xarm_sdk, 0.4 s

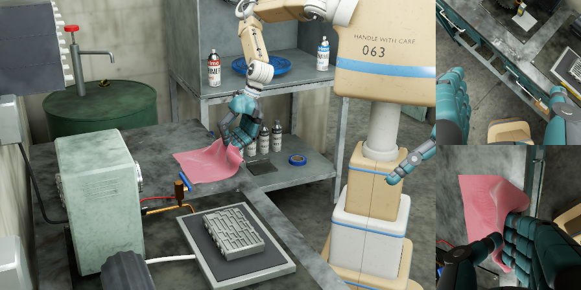R 183 -492 75, 27 -28 -92, -66 65 -39, 0, tips 0 -23 177, 43 -2 181, 14 -2 181, -14 -2 181, -43 -2 181. L 594 176 248, 53 -21 -82, -6 -98 21, 156, tips 0 97 180, 43 -93 183, 14 -93 183, -14 -93 183, -43 -93 183. Camera 1656 127 837, -82 -38 -44, -41 91 -2
right.set_servo_cartesian([182.8, -491.9, 75.4, -157.1, -0.2, -134.6])
right.set_gripper_position(0)
right.move_thumb(0.0, -23.5, 177.2)
right.move_index(42.7, -2.0, 180.7)
right.move_middle(14.2, -1.9, 180.7)
right.move_ring(-14.2, -1.9, 180.7)
right.move_little(-42.7, -2.0, 180.7)
left.set_servo_cartesian([594.4, 176.0, 248.2, 165.8, -32.2, 4.2])
left.set_gripper_position(850)
left.move_thumb(0.0, 96.6, 180.2)
left.move_index(42.7, -93.4, 183.4)
left.move_middle(14.2, -93.4, 183.4)
left.move_ring(-14.2, -93.4, 183.4)
left.move_little(-42.7, -93.4, 183.4)

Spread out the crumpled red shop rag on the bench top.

right.set_servo_cartesian([224.7, -533.2, 87.9, -154.0, -0.4, -134.6])
right.move_thumb(0.0, -4.9, 170.0)
right.move_index(42.7, -7.8, 177.9)
right.move_middle(14.2, -7.8, 177.9)
right.move_ring(-14.2, -7.8, 177.9)
right.move_little(-42.7, -7.8, 177.9)
left.set_servo_cartesian([595.1, 175.5, 247.9, 165.8, -32.2, 4.1])
